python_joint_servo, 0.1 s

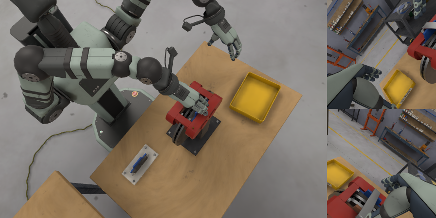R joints 164 -16 36 82 11 -37 35, 505 120 346, -1 29 -96, 100 1 -1, 81, tips 13 -10 103, 18 89 104, 3 90 105, -11 90 102. L joints 164 50 48 99 74 -21 -47, 479 322 344, 1 -1 -100, -100 1 -1, 81, tips 13 10 103, 18 -89 104, 3 -89 105, -11 -90 102. Torso joints 601. Base. Camera 671 -116 1010, -31 21 -93, 77 62 -12
right.servo_j([2.861, -0.275, 0.628, 1.430, 0.186, -0.644, 0.619])
right.gripper.move(0.081)
right.move_thumb(0.013, -0.010, 0.103)
right.move_index(0.018, 0.089, 0.104)
right.move_middle(0.003, 0.090, 0.105)
right.move_ring(-0.011, 0.090, 0.102)
left.servo_j([2.868, 0.875, 0.831, 1.721, 1.287, -0.366, -0.824])
left.gripper.move(0.081)
left.move_thumb(0.013, 0.010, 0.103)
left.move_index(0.018, -0.089, 0.104)
left.move_middle(0.003, -0.089, 0.105)
left.move_ring(-0.011, -0.090, 0.102)
torso.move(0.601)
base.move(0.000, 0.000, 0.000)

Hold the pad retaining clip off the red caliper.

right.servo_j([2.836, -0.271, 0.649, 1.444, 0.221, -0.609, 0.601])
left.servo_j([2.867, 0.872, 0.831, 1.716, 1.287, -0.369, -0.826])
torso.move(0.600)
